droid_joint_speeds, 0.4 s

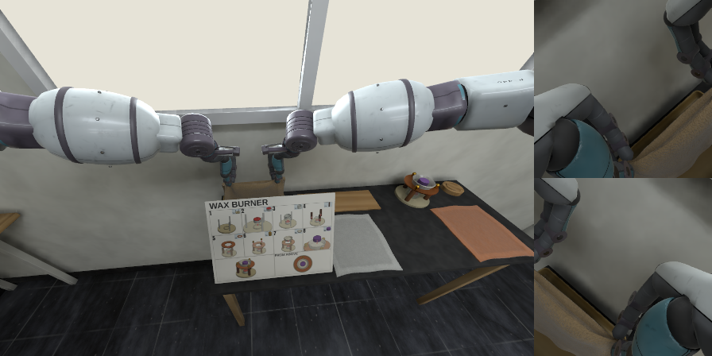R joints 121 43 -116 116 64 -57 72, 660 -89 239, -11 0 -99, 97 20 -11, 2, tips 23 49 152, 30 72 154, 6 71 153. L joints 122 43 -116 116 64 -58 72, 657 91 239, -11 0 -99, -97 19 11, 0, tips 22 -51 152, 29 -72 154, 6 -70 153. Torso joints 530. Base. Head -5 42. Camera 160 -7 692, 74 -6 -67, -9 -100 0

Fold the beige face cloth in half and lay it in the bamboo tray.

[-0.04, -0.07, -0.06, -0.12, 0.29, 0.02, -0.16, 1.00, 0.001, 0.004, -0.001, 0.000, 0.000, 0.000, -0.001, -0.003, 0.000, -0.05, -0.05, -0.05, -0.10, 0.24, 0.04, -0.13, 1.00, 0.000, 0.000, 0.000, 0.000, 0.000, 0.000, 0.000, 0.000, 0.000, 0.000, 0.000, 0.000, 0.000, 0.00, 0.00]
